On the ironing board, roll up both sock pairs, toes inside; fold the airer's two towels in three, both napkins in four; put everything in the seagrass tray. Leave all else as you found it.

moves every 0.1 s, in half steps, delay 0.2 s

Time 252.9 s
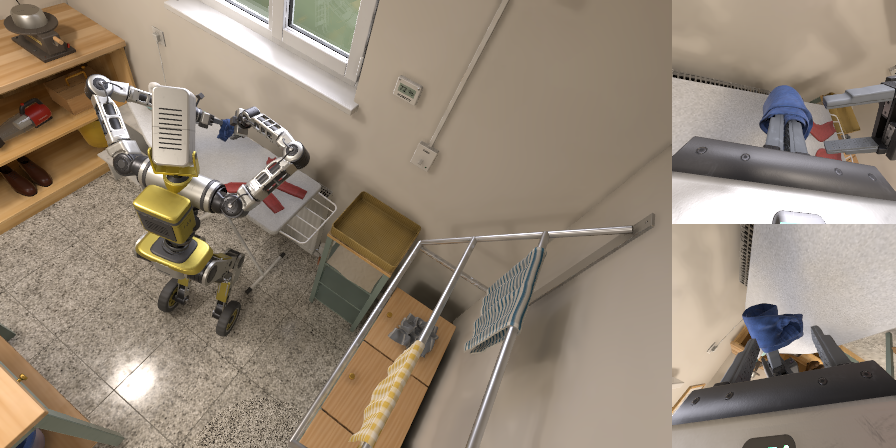C554 R435791572454578543504550413073e508744495 L427797585586544526547451426004e318743547

R502500535496500505500
R502500520498498504500
hold
hold
hold
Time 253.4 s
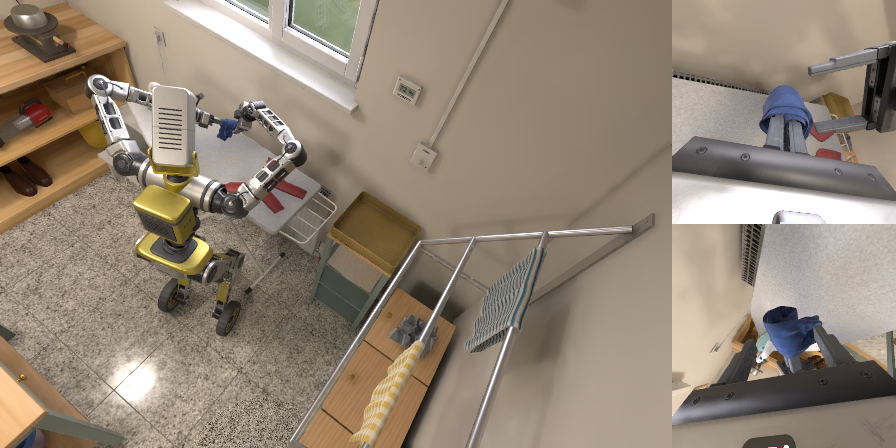C554 R436791582449577539503547412080e506748501 L427797585586544526547451426004e318743547

hold
hold
hold
hold
hold
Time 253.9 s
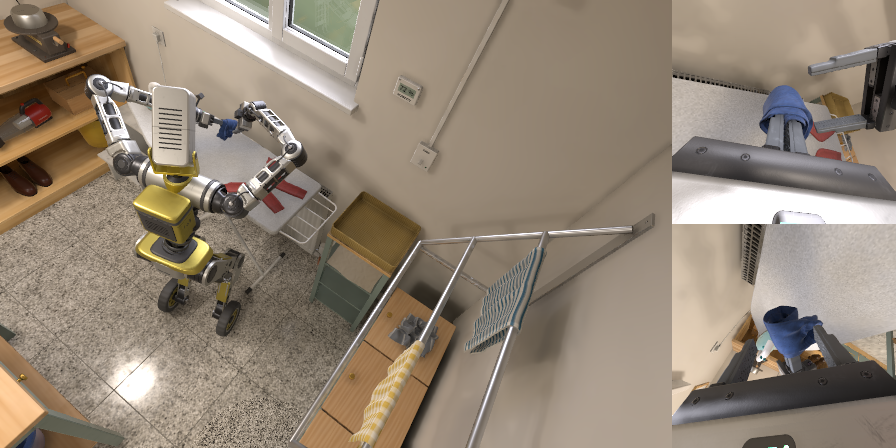C554 R436790582449576540503548412080e507749501 L427797585586544526547451426004e318743547

hold
hold
hold
hold
hold
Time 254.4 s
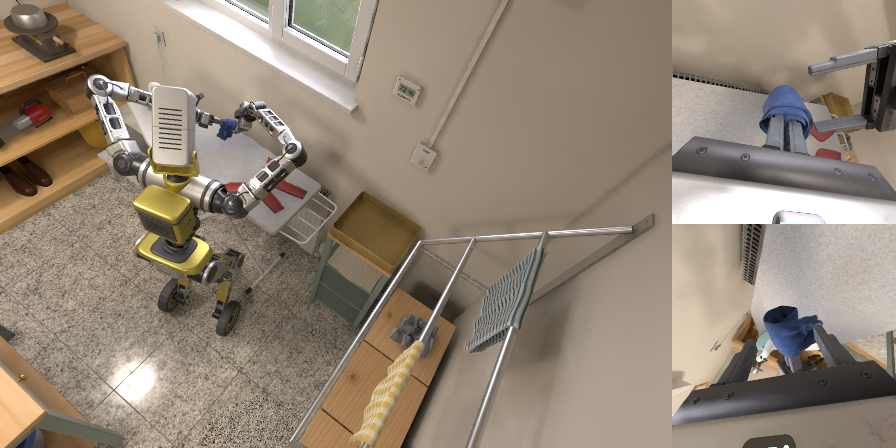C554 R436790581449576540503548412080e507749501 L427797585586544526547451426004e318743547

hold
hold
R495510503
R489518505500500500503
R484526509
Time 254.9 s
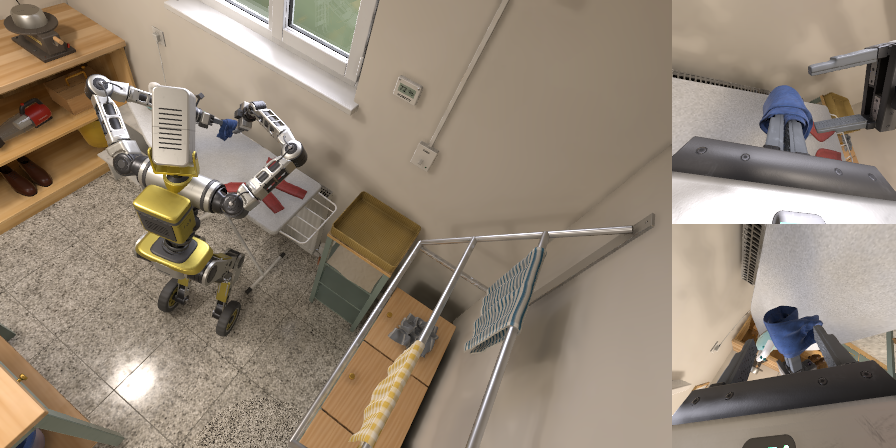C554 R436790581449576540503548412080e507749501 L427797585586544526547451426004e318743547

R482530513
R480534517
R479534515
R480532517
R481528518
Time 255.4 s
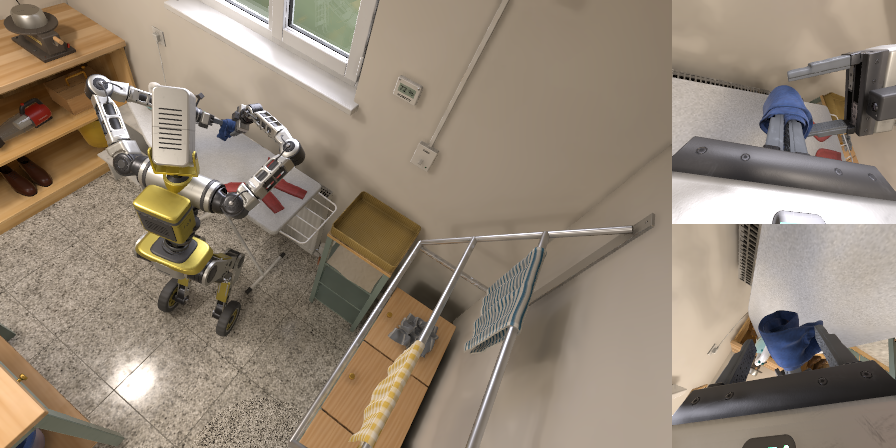C554 R432797584449576540503547412083e504751505 L427797585586544526547451426004e318743547

R483524517
R486520512
R493510507
hold
hold
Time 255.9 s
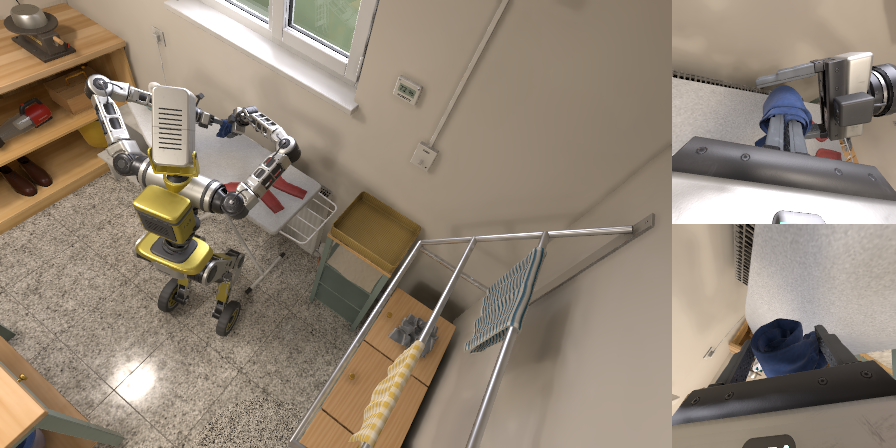C554 R427804588449576540503547412083e500753510 L427797585586544526547451426004e318743547

R500500500500500500489
hold
R500500500500500500489
hold
R500500500500500500490
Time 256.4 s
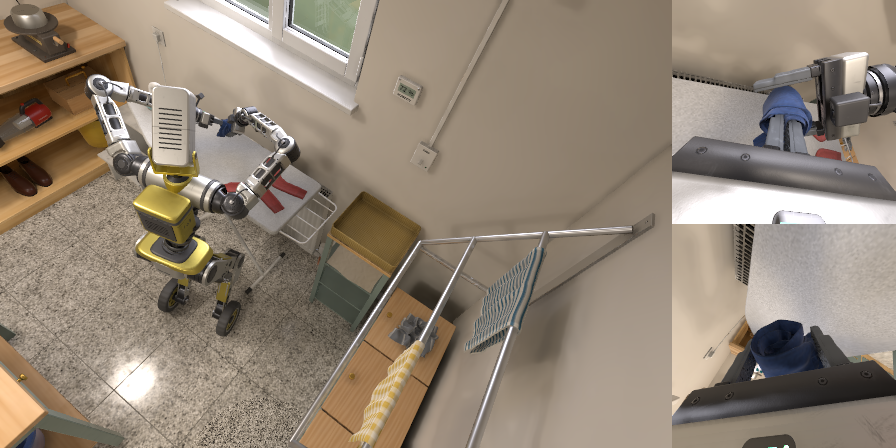C554 R427805589449576540503548412072e500753511 L427797585586544526547451426004e318743547

R500500500500500500490
R500500500500500500497
hold
R500498500500500500490
R500498500500500500490
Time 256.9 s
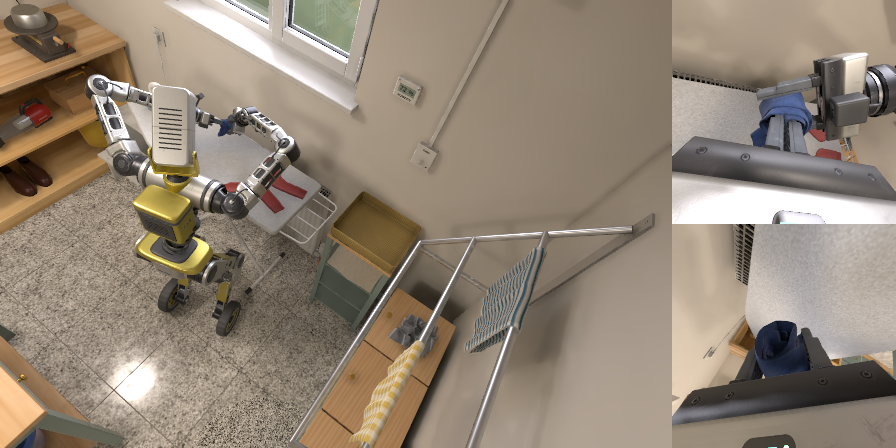C554 R427805589449576540503548412048e500753511 L427797585586544526547451426004e318743547

R500498500500500500497
hold
R500500500500502500490
R500500500500502500490
R498498501500500500496
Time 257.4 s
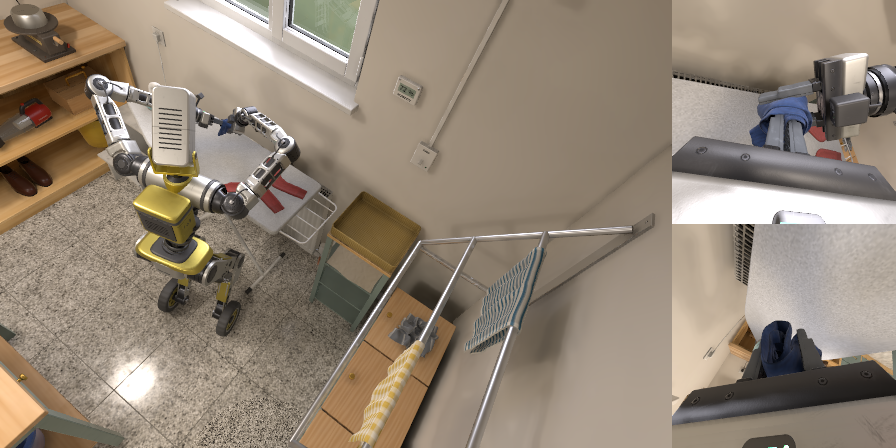C554 R427805589449576540503547412036e500753511 L427797585586544526547451426004e318743547

hold
R498498501500500500490
R498498501500500500490
R497498500500500500491
hold
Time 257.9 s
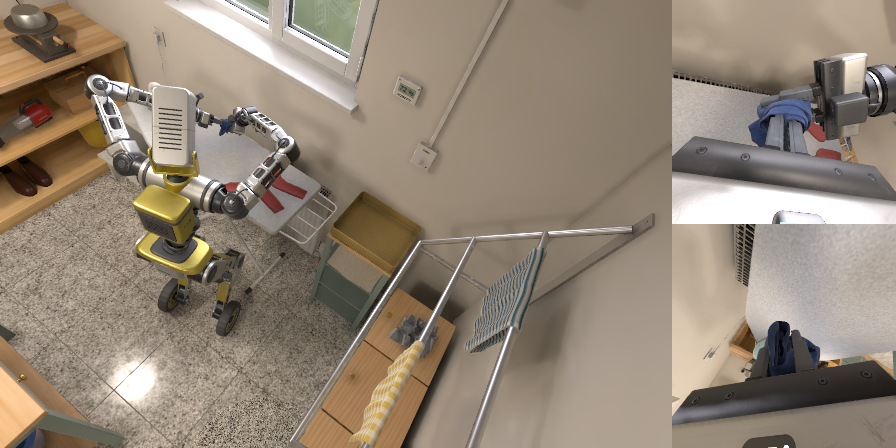C554 R427805589450577540503547412021e500753511 L427797585586544526547451426004e318743547

R497498500501500502490
R497498500501500502490
R497498500500500500491
R497498500500500500491
R496498501501500502491
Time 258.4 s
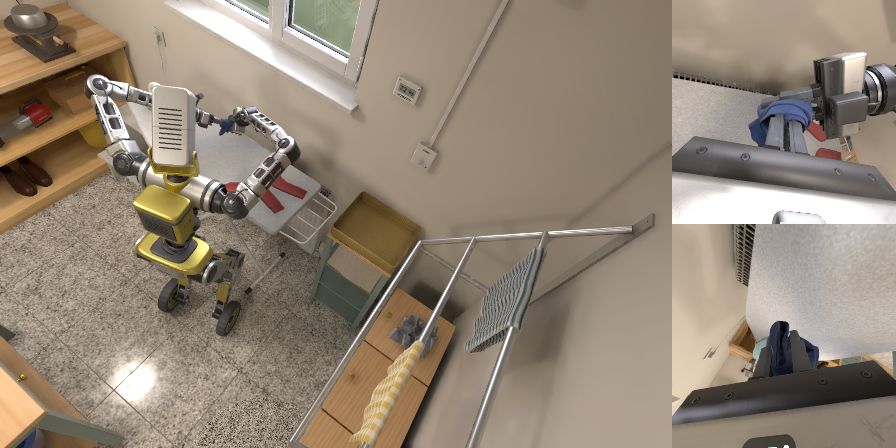C554 R428805589449577540503547412017e500753511 L427797585586544526547451426004e318743547

hold
hold
hold
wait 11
L503502500499500498510
L503502500499500498508
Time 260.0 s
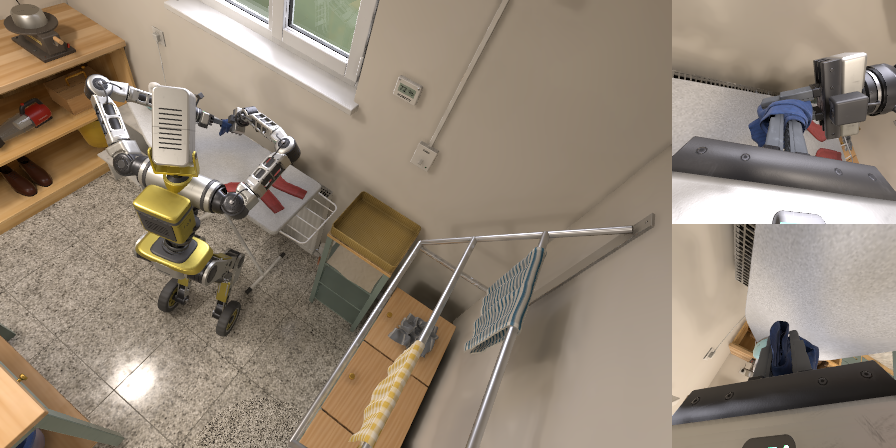C554 R428805589449577540503547412017e500753511 L427797585586544526547451426004e318743547

R498500501500500500492
R497500500500500500492 L503502498498500501500
R496500501500500500492 L502502496
L500500497
R497498502 L498498497
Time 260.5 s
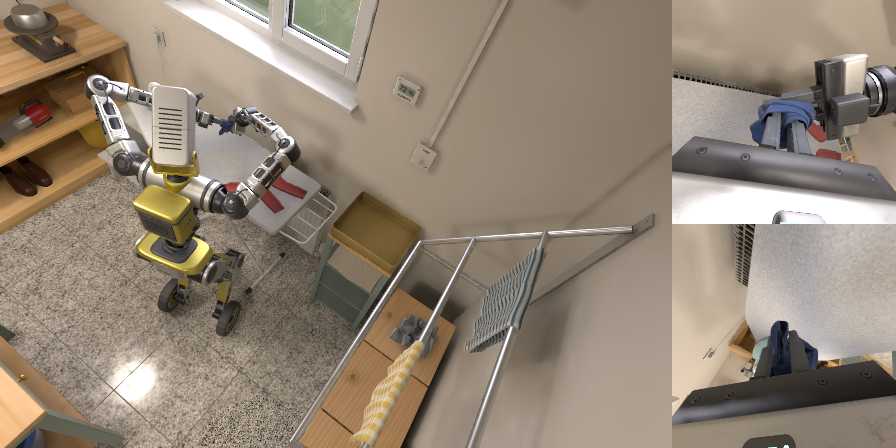C554 R428805589449577540503547412015e500753511 L427797585586544526547451427010e318743547

L497498495
L494496495
R500500503500502500500 L491496494
L488494494
R504502502 L487492492
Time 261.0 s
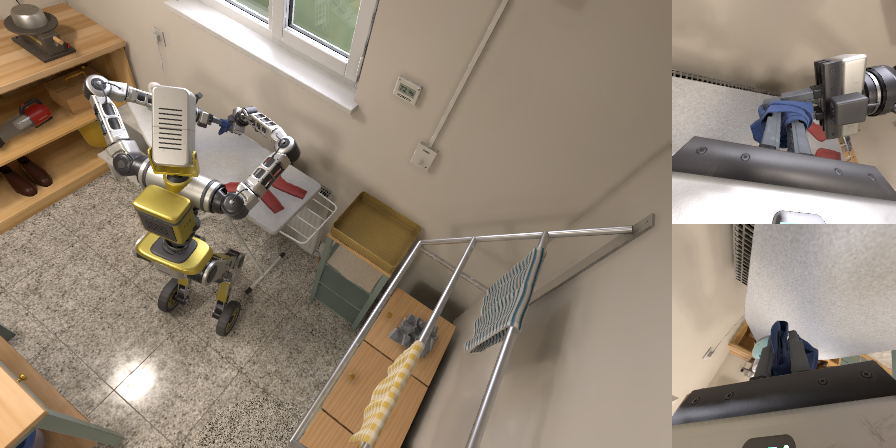C554 R427804588449577539503547412015e500753511 L426796585586544526547451427010e317743546

L486492490
L484490491
L484492494
hold
hold
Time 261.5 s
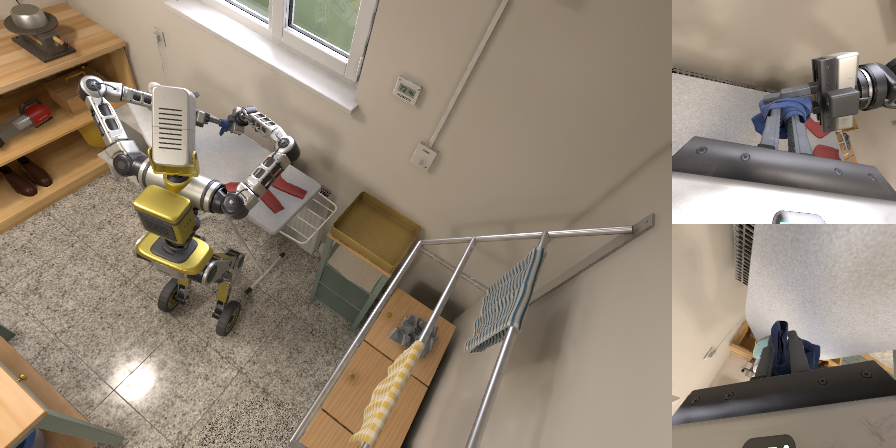C554 R427804589449577540502547412014e499753511 L422794583586544526547451427012e314743544

hold
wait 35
L494496499
L488494496
L484492494
L481492494
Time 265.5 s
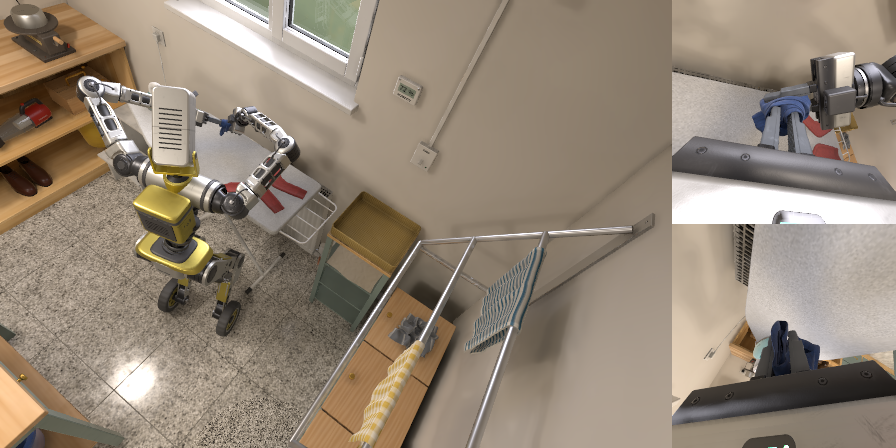C554 R427805589450577540502547412014e500753511 L421794583586544526547451427012e312743543

L479490495
L477488494
L475486493
L478488493
L488494496
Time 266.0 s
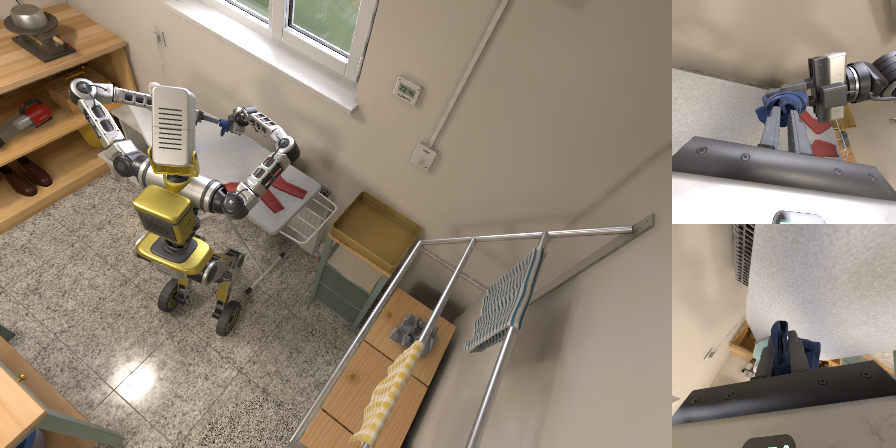C554 R427805589450577540502547412014e500753511 L416791582586544526547451427012e307744539

hold
L500500500
hold
R498500501
R498502511503500493500
R495504521505500487500
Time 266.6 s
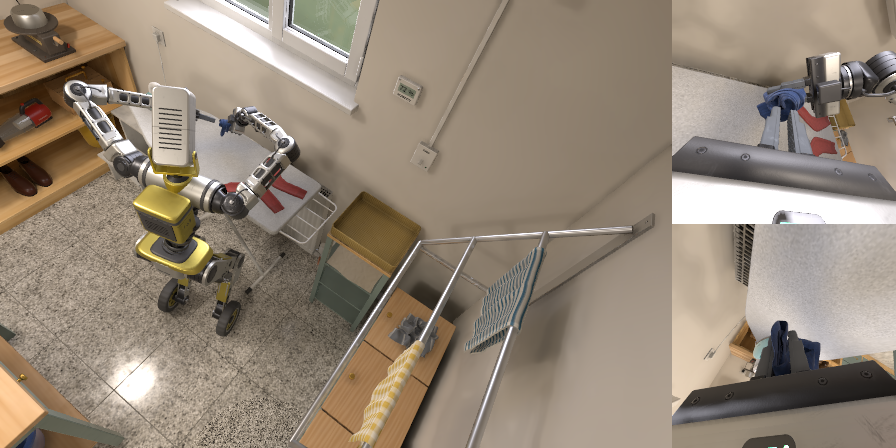C554 R427805589450577540502547412014e500753511 L413790580586544526547451427012e304744536

R490506531507500485500
R488506538509500484500
R487510544507500483500
R486510546507500483500
R483514549507500485500
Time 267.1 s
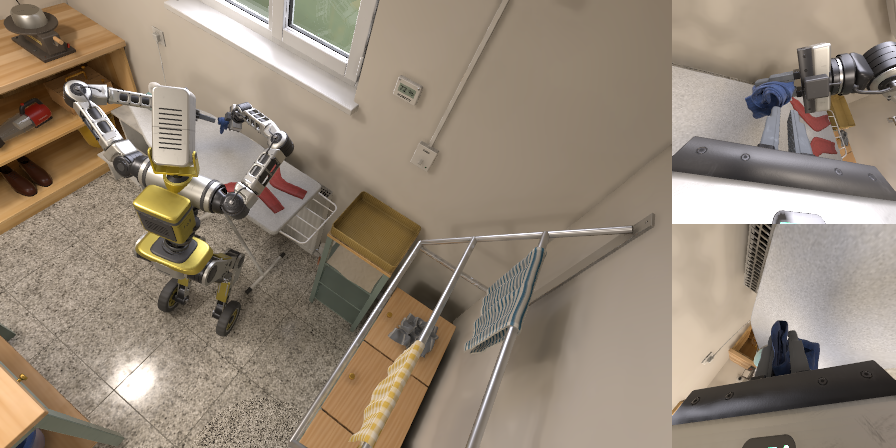C554 R425806596459580544508551414014e493751515 L413790581586544526547451427012e304744536

R482516551507502485500
R482518551509502484500
R482520551507500483500
R482522551507500483500
R483526549509500484500
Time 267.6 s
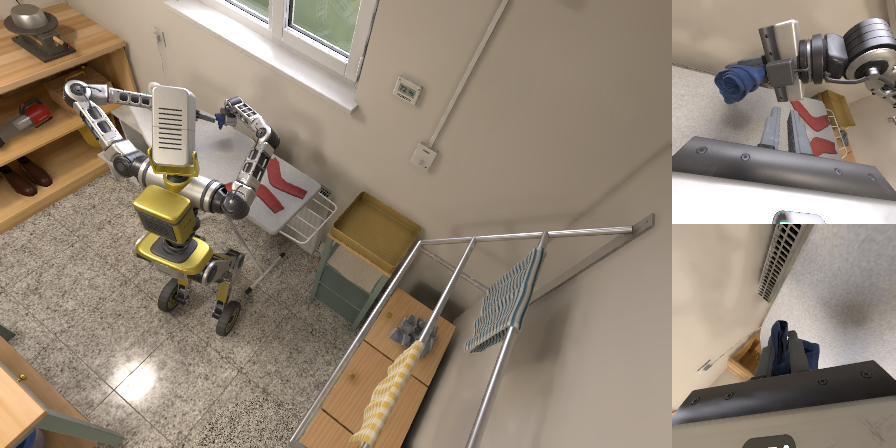C554 R420810609471582549515554418014e478754522 L413790581586544526547451427012e304744536

R485528545509500484500
R488530538507500485500
R489532530505500489500
R492534520504500495500
R495532511503500498500
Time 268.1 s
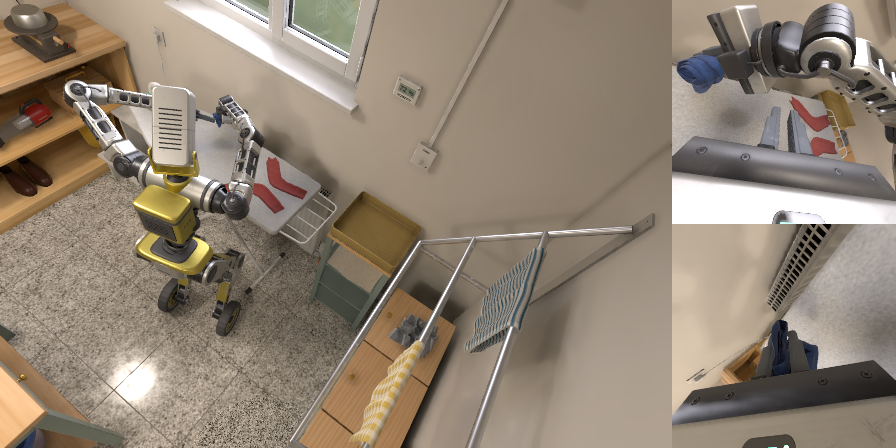C554 R416818621482583554523556421014e462762529 L413790581586544526547451427012e304744536

R498528501
R501524492
R506524484
R508522480
R507520478e525494497
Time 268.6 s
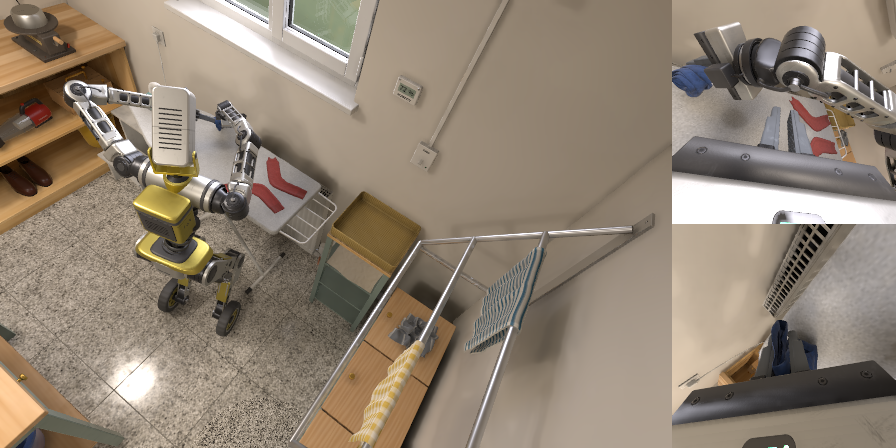C554 R416825622484582555523557421014e459767530 L413790581586544526547451427012e304744536

R504514478
R505510479
R504504488
hold
hold
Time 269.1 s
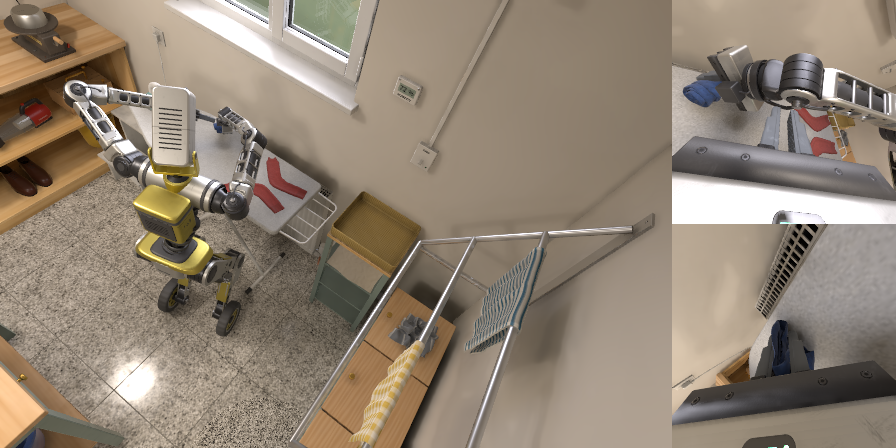C554 R417829616484582555523557422014e465764529 L413790581586544526547451427012e304744536

hold
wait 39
R501500502500500500510 L490502500506496501500
R500500503500500500514 L480502499510494503500
R500498503 L476502497511492505500
R498498501500500500524 L476504497511492505500
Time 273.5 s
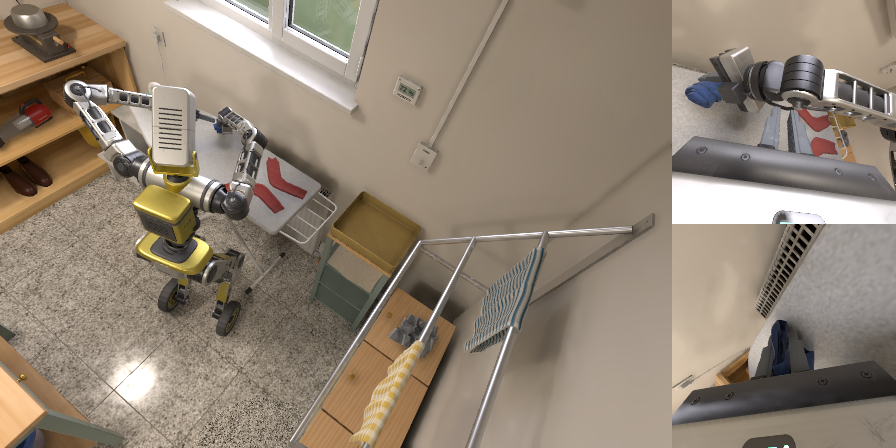C554 R417830616484582555523557421014e465764529 L412790581586544527548452427012e304743535

R499498496 L478504496511492505500
R501496492500500500510 L479504498510492503500
R505494487 L486502500
R506496484500498500510 L496500501
R506494484
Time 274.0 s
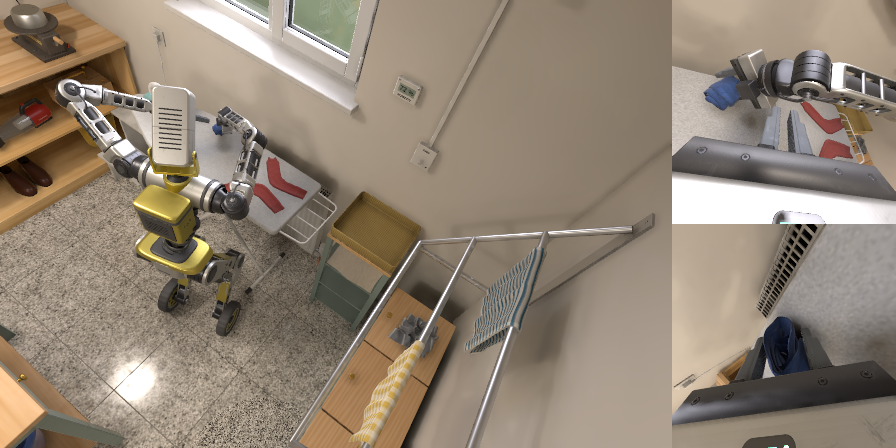C554 R417829616484582555523557421048e465763529 L406790580582544537555461426012e303738528

R506494481499500498508
R505490482
R505488482
R507472478
R508456473
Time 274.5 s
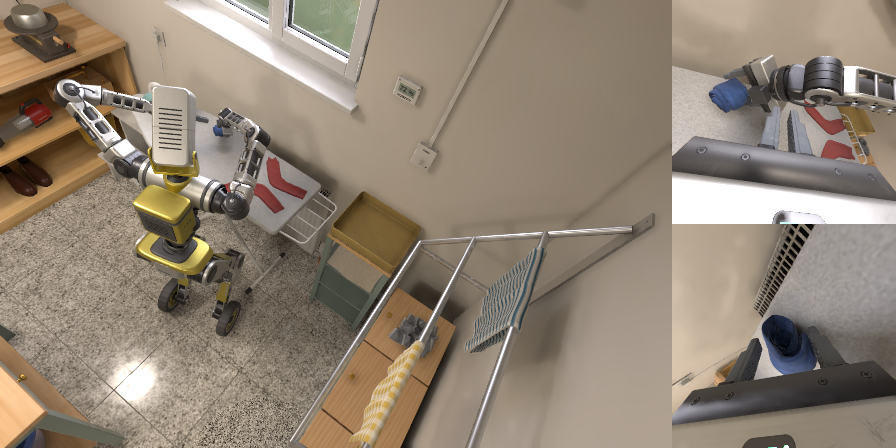C554 R419827611484582555524557421066e469758527 L406790580582544538555461426012e303737527

R507446471
R508446470
R509448471
R508452473
R505470482
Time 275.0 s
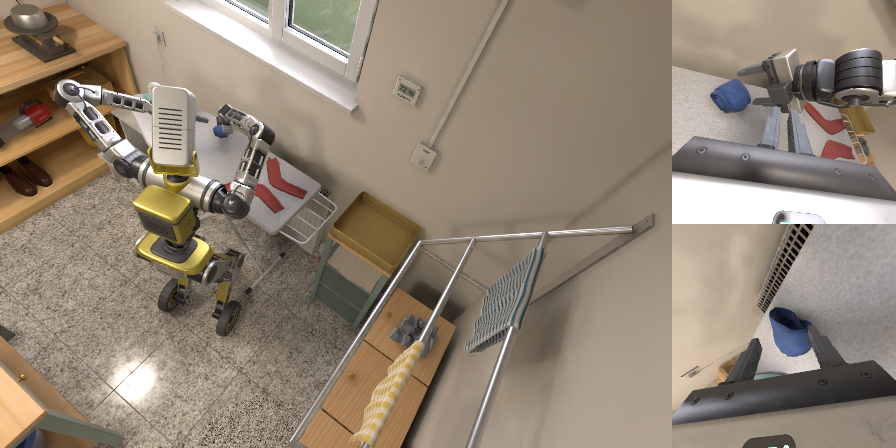C554 R421816604484582555524557421066e474749521 L406790580582544538555461426012e303737527

hold
R500500500
hold
hold
hold
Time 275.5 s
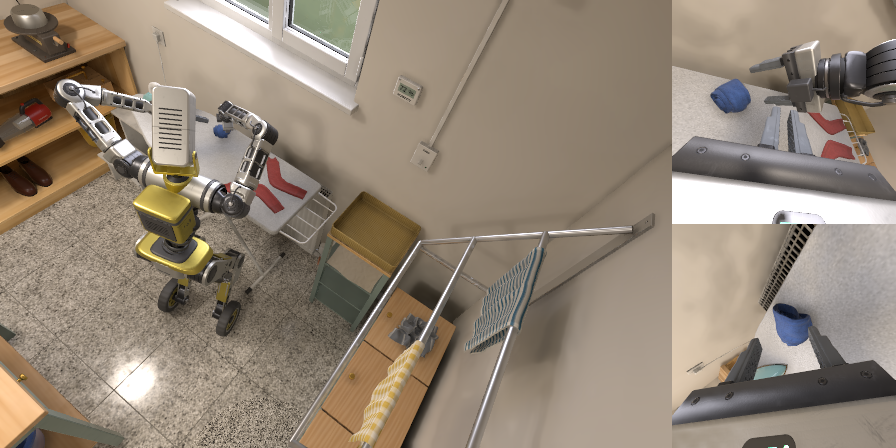C554 R422809600484582555524557421066e476744518 L406791580582544538555461426012e303737527

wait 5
R511496492501488492497 L500500500536518516503
R523492484503474483496 L500500500570538534505
R534490479501466477500 L500500500584546539500
R539492475501462473500 L500500500585546538503
R541492471499456471500 L498502501585544538500
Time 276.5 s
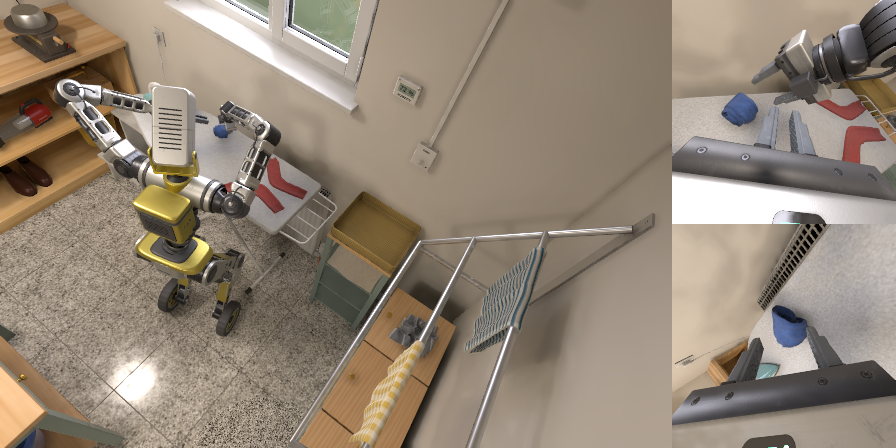C554 R425808598484583554538556426062e479744517 L406790580581544538544496410017e303737527

R545492466497452471495 L500500500584544539503
R551494462494450467500 L502500499584544539500
R555496459493446466500 L500500500584546539500
R558494457493442466500 L499500498584546539500
R560496456492438467496 L498500501585544538505
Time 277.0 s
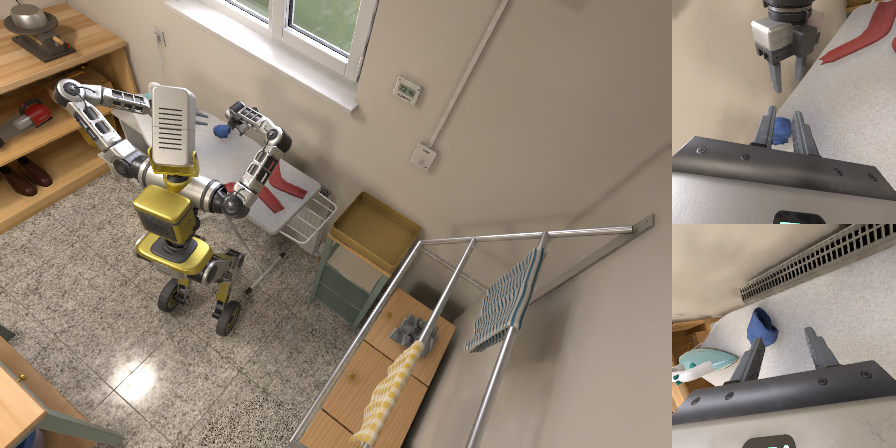C554 R437807590487588545578538450057e490744512 L406791580581544538495571430023e304737527

R563498451490434468500 L500500500585544538500e508490497
R565498447490430468500 L502500499584546539503e497506502
R565500447489428471500 L500500500584546539500
R567500446488426472496 L500500500585544541500
R572502442486424473500e539512461 L502500499584544539500
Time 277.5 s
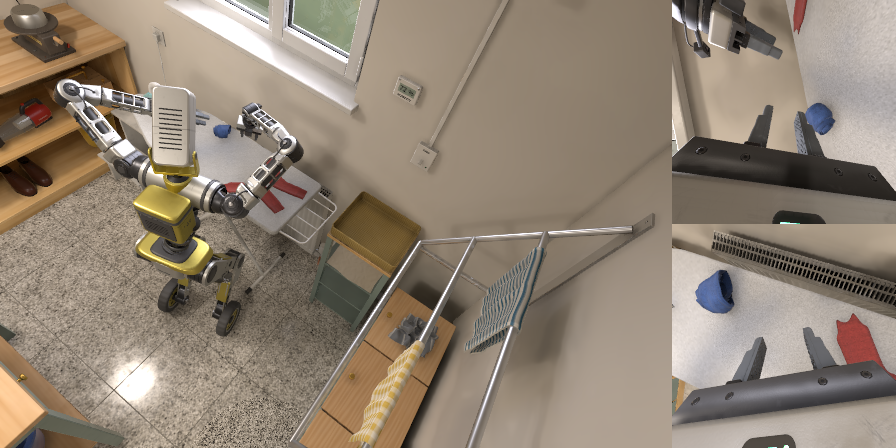C554 R454805577491594531600509503053e502746504 L406791580582544538450586508031e303737527

R569502442487422475497e536510460 L498500501584546539505
R571504441488422479500e537516459 L500500500585546538500
R572504442487420482500e539520458 L500500500585544538503
R570506444487420485500e536522458 L498500501584544539500
R571506441488420486496e534522454 L500498500584546539500
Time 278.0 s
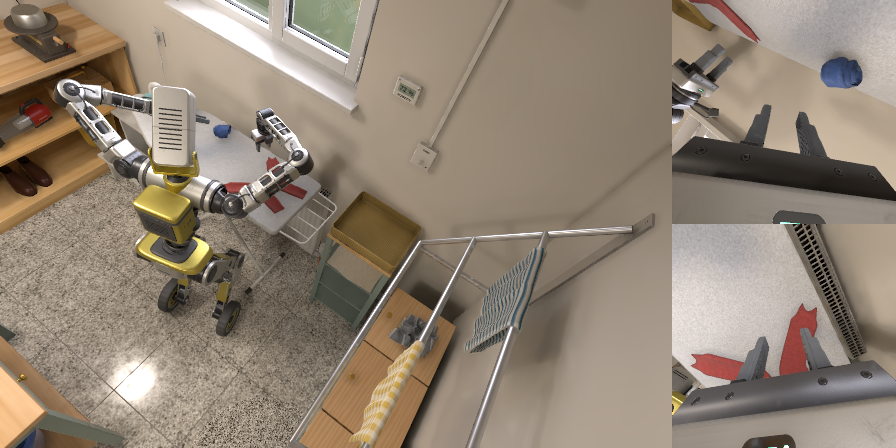C554 R473806562495599516574493567046e513750493 L406791580582543538447528580039e303737527

R571510441488422489500e533524453 L502500499584546539500
R570510444489422491500e530524452 L500500500584544539505
R569512445490424492500 L500500500585544538500
R567514446492424496500 L500500500585544538503
R564516448495426496500 L500500500584544539500
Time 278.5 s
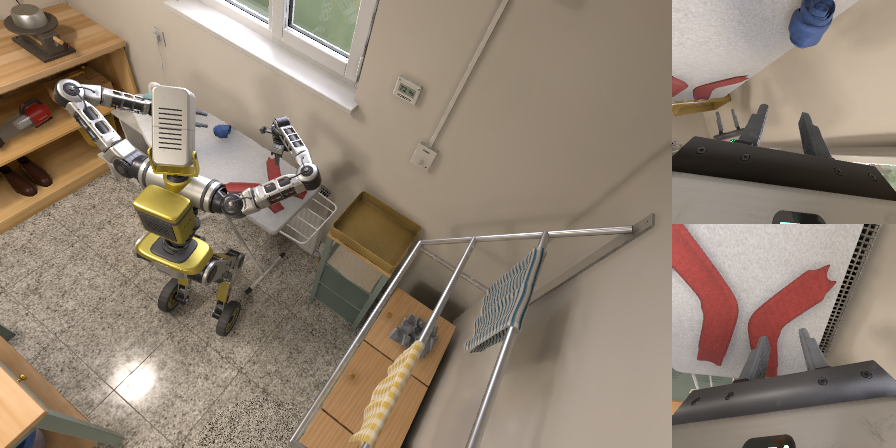C554 R492808546499600503511497599042e523756481 L405791580581544538489447584044e303737527

R562516449498430497500 L500500500584546539500
R559516452499434498500 L500500500585546541500
R555520457497436500500 L500500500584544539505
R552524459497438500500 L500500500585544538500
R549524461500442500500 L500500500585546538503
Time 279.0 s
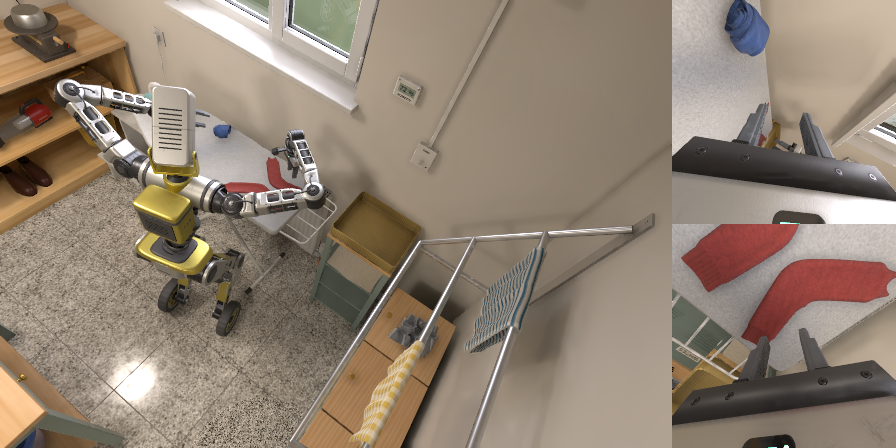C554 R508812533500600500449500586042e529765466 L405791580581544538541410517052e303737527

R545524466500444500500 L500500500584546539500
R540528470501448502500 L500500500584544539500
R533532474502458503500 L500502500584544539500e498504504
R528532481503468505500 L502500499584546539505e481530511
R518532487502482503500 L501500502585544538500
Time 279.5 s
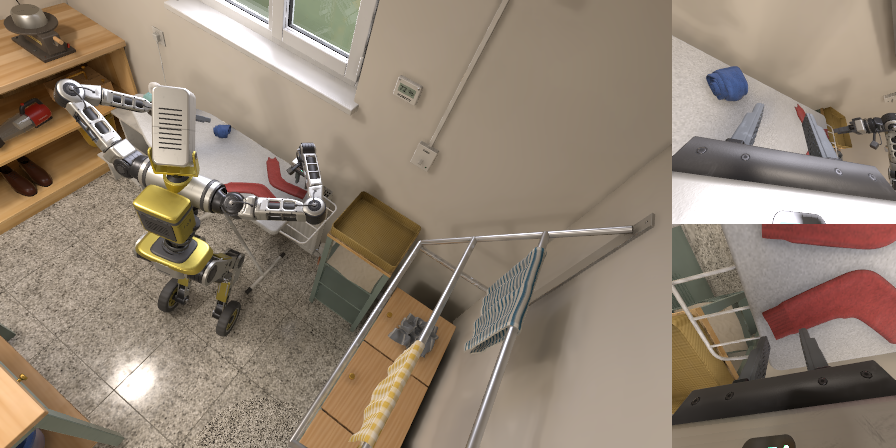C554 R520819524499600500414499550042e531773454 L405791580581544538558450436055e303737527

R511530492502494503500 L499498506596548543500e502496499
R505520497 L497498507585542538500
L500498503557528526500
hold
hold
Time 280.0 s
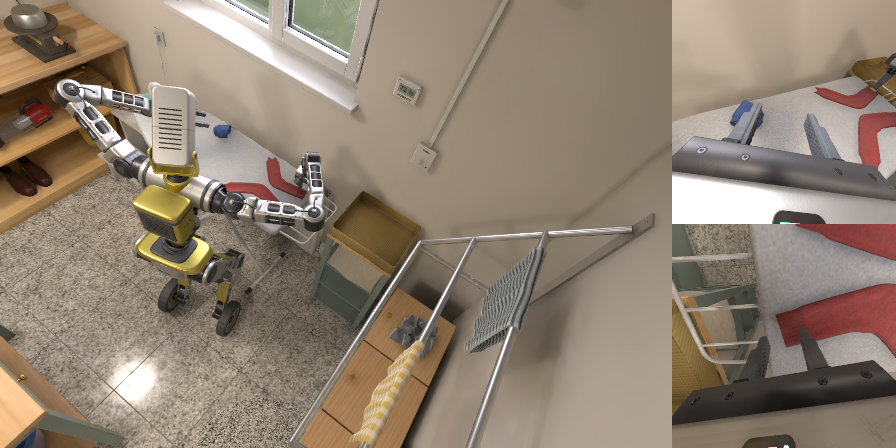C554 R524826521496600502409495540042e531777448 L406791580581544538537511408060e303737527

hold
hold
hold
L502500499
hold
hold
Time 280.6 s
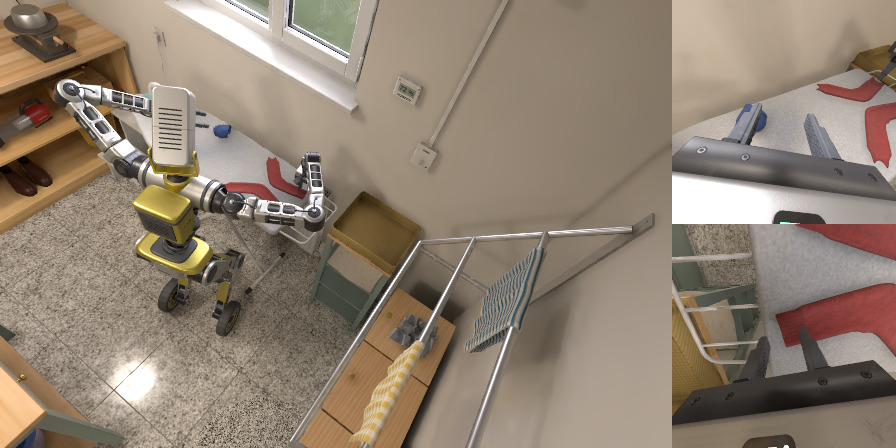C554 R524826521496600502409495540042e531777448 L406791580581544538536514408060e303737527

hold
R497508502
R493516505500498500497
R493522505
R495524503500496500500
R497524502
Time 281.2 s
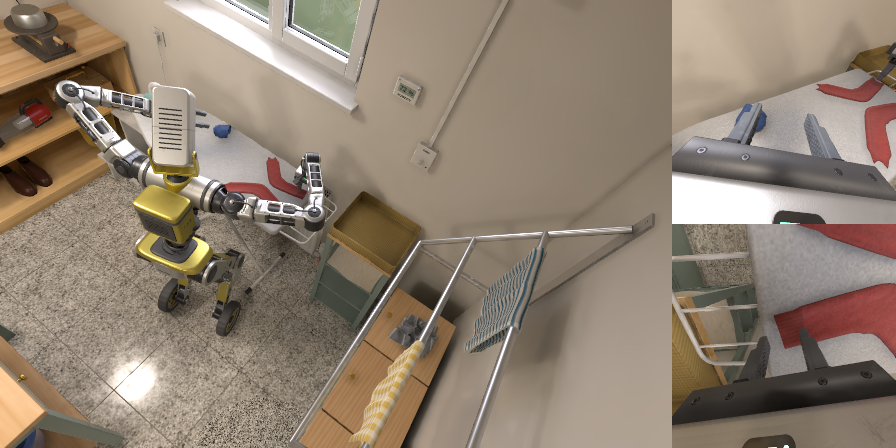C554 R523828522496600502409495540038e531777449 L406791580581544539536514408060e302739528

R497520502500498500494
R497512502
R497504502500500500495
R496500501
R494500502500500500495
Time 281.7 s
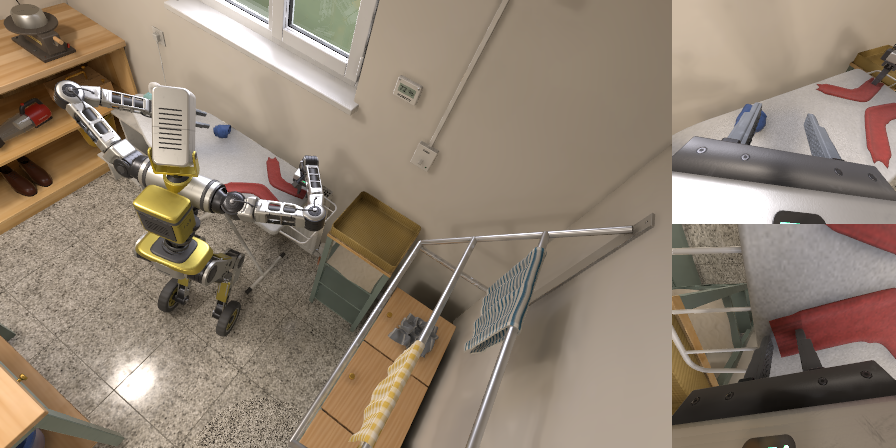C554 R522833523496600502408495538033e531778450 L406791580581544539536514408060e302740528

R494500502
R495500503500500500496
R495500503
R494500502500500500494
R494500502
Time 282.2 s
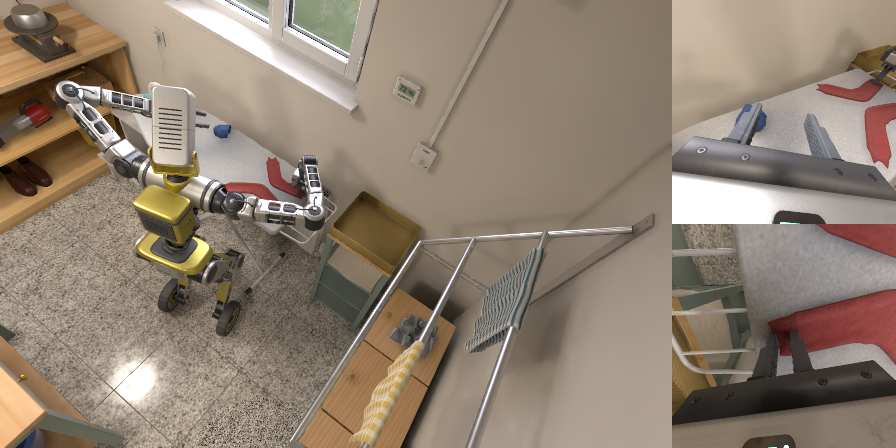C554 R521833523496600502408495538019e531777450 L406791580581544539536514408060e302740528

R494500502500500500494
R492500503500500500494
R492500503498500501495
R495500503
hold
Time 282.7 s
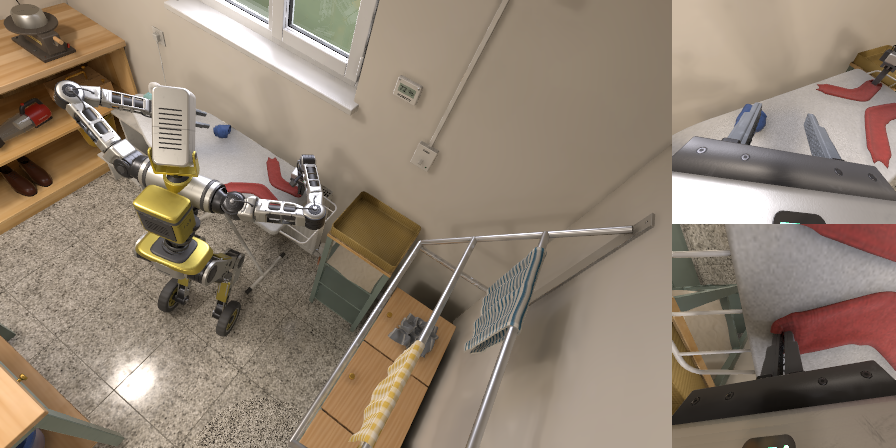C554 R519833524496600502408495538004e531777451 L406791580581544539536514408060e302740528

hold
hold
R486472508499500498500
R474444516498502497500
R468428520497502495500
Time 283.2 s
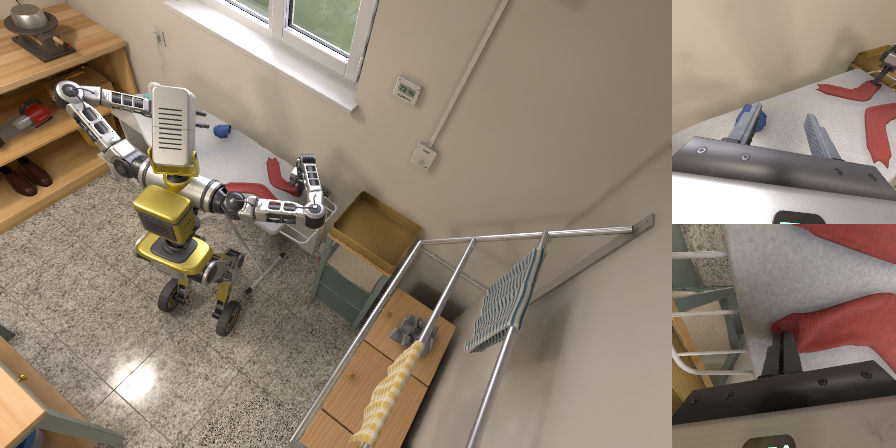C554 R518833524495600501408495538003e531777452 L406791580581544539536514408060e302740528

R470428521498504497500
R469428522500504497500e494464533
R470426523503506498500 Le508486494
R470424526506506498500 Le508486494
R471424528510506500500
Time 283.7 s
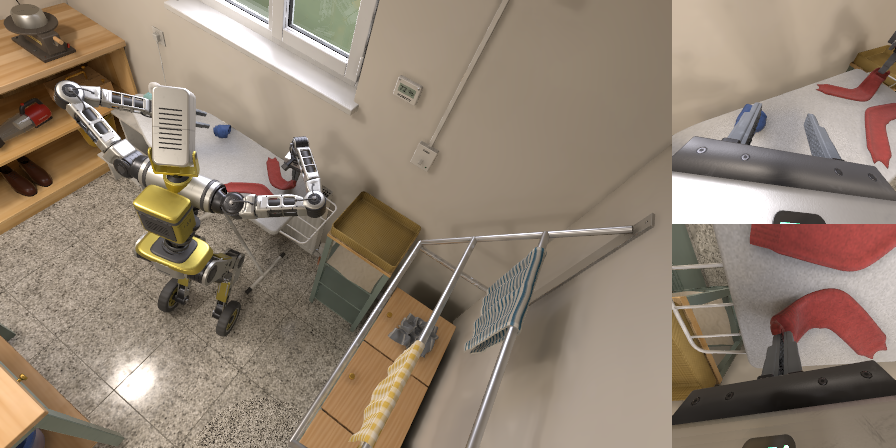C554 R510814529499600500409499541003e530770460 L406791580581544539536514408060e301740528

R469424529512508504500
R469422529515510504500
R467422530515512504500
R466424528517514503500e485464518
R465426530516516506500e484462516 Le500498500
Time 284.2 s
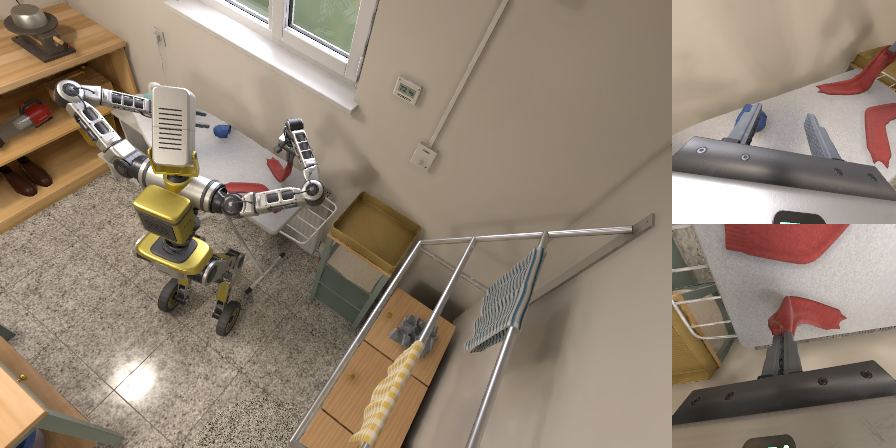C554 R502793537498599511412493547003e528762466 L406791580581544539536514408060e302738527

R463428528516516506500
R462430529516518506500
R459432529515520504500
R459432529515522504500
R460436526515522507500
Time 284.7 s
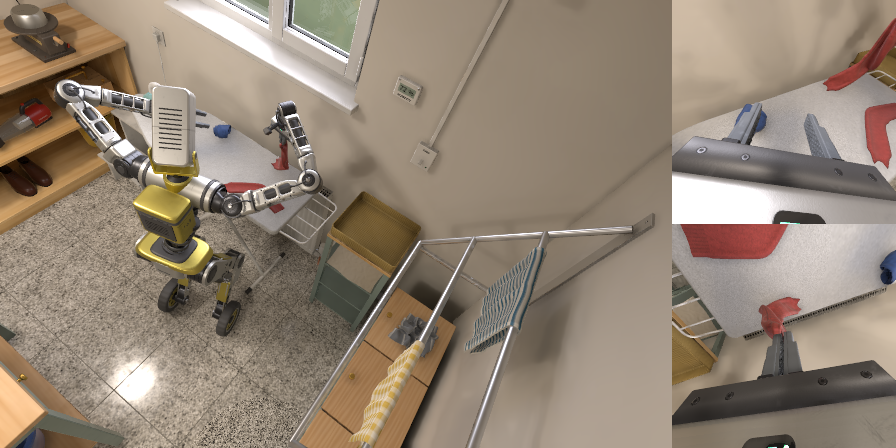C554 R492774545496597526421481558003e524753471 L406791580581544539536514408060e302738527

R469456519510524508500
R478478510504526509500e486478505
R480490507501532512500 L500500500
R477492506500538514500
R473492504501542516500
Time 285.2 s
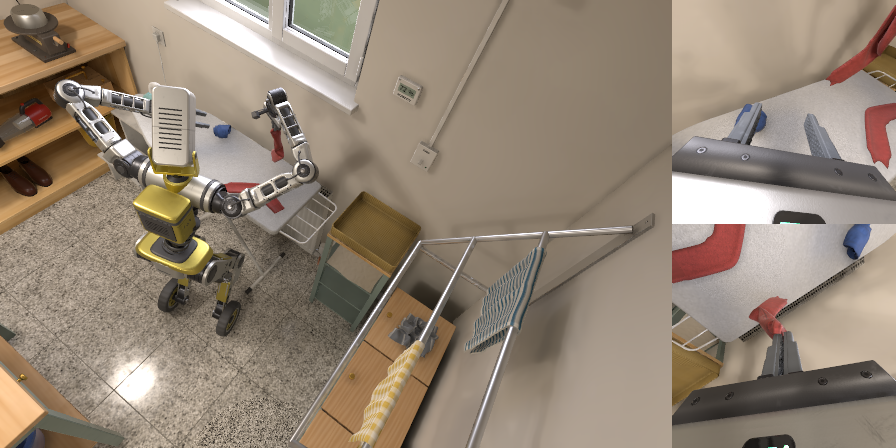C554 R484762549497594534438472573003e518745476 L406791580581544539536514408060e302738527

R472490502501546519500
R468492500501552519500
R466492500499556520500
R462494498500558522500e482476498
R461494493500562524500e481474494
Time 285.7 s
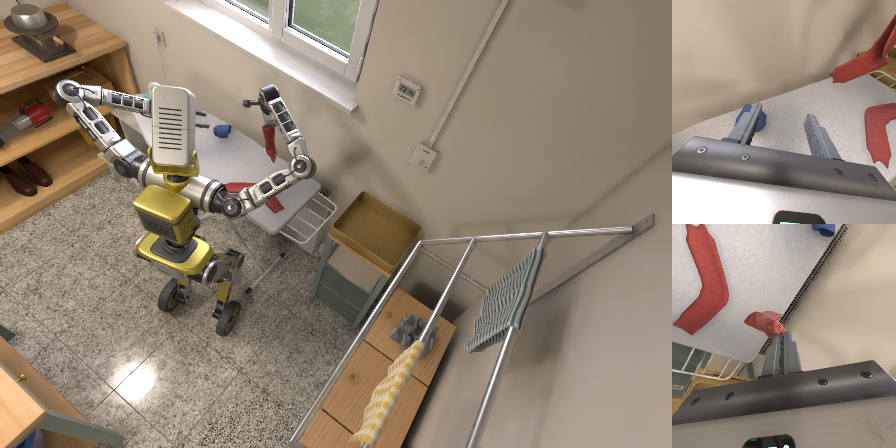C554 R476760550498593536478464591003e515741477 L406791580581544539536514408060e302738527

R460494491501564526500e481476494
R459496490499566527500e482478495 Le500500500
R458498488499566527500e481478494
R458498485499568527500e481476491 Le500500500
R456500482501568529500e480476489
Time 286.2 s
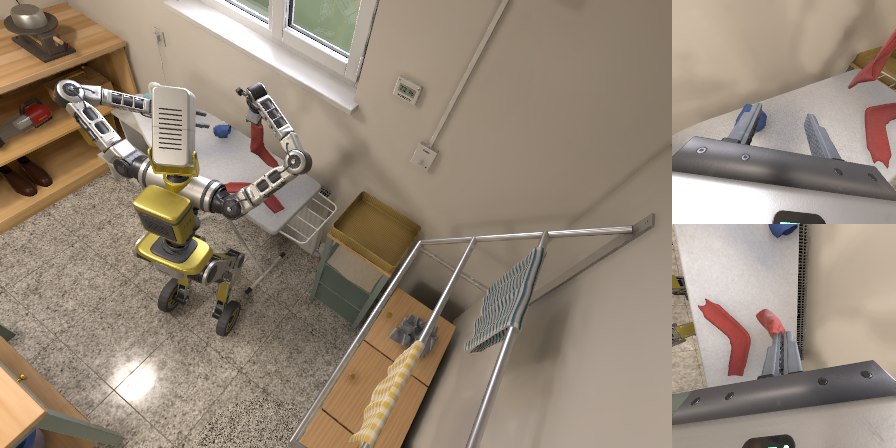C554 R465758548498593537539467586002e510734476 L406791580581544539536514408060e303738527

R456500482501568529500e479474488
R457502481499568527500e478476486
R461502479499566527500
R463502479501564526500e487488495
R463502479501562526500e495496506
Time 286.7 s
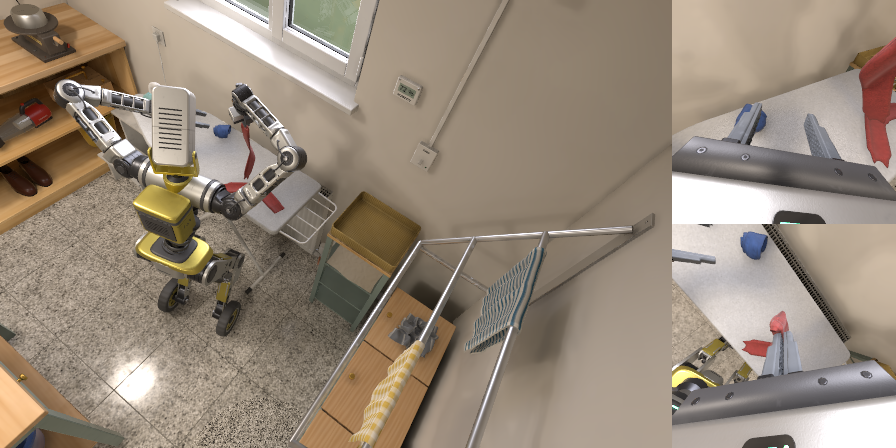C554 R454759543498592539588483545002e505728473 L406791580581544539536514408060e303738527

R466504480501560526500e495498506
R469504480500558524500e493496505 Le500500500
R472502478502554523500e493496505
R475504481500550522500e494494499
R480504482500544522500e496498501
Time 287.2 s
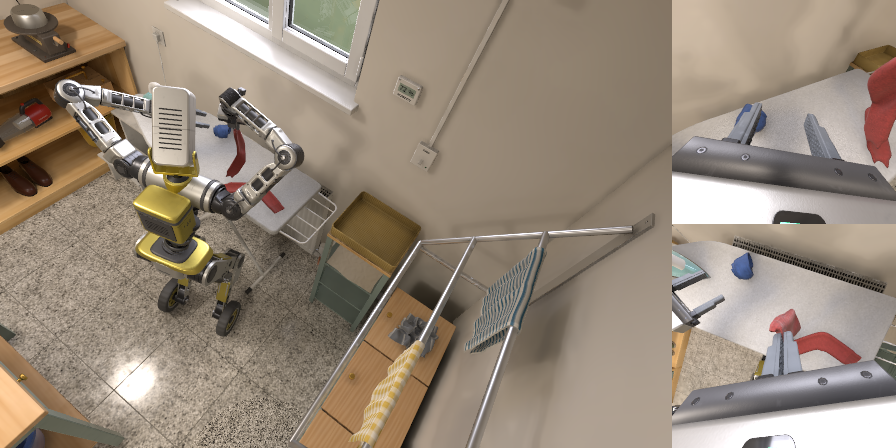C554 R445759538499592540600504492003e502726474 L406790580581544539536514408060e303738527

R483504483501540519500e496498501
R484502484501534516500e496496498
R486502488501528512500e496496501
R493502493500516507500e500500503
Re500502503
